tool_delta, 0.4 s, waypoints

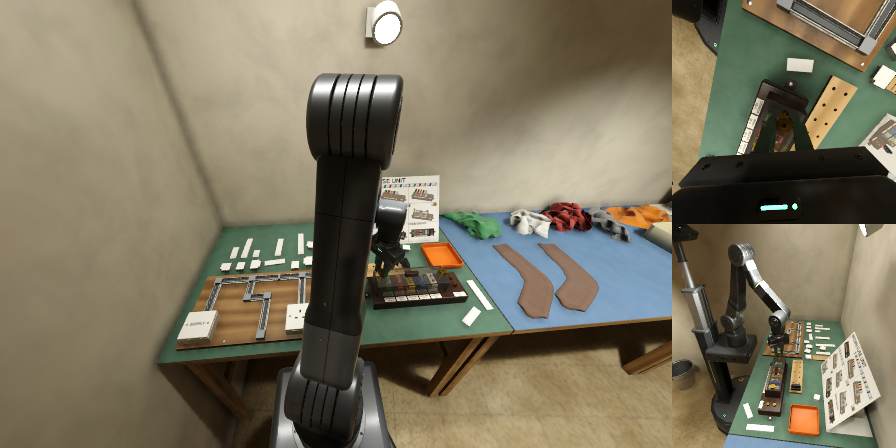R 149 572 494, -1 100 0, -56 0 83, 22. Base. Camera 704, 0 61 79, 100 0 0

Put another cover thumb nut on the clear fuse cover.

R500501504500500500491 B500500500
